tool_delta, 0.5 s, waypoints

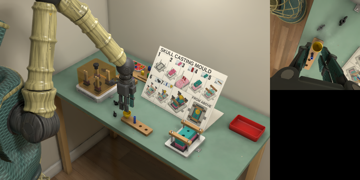R -42 1121 1351, 1 100 0, 55 0 83, 33. Base. Camera 1230, 0 60 80, 100 0 0

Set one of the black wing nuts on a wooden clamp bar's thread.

R572503529500501577500 B500500500
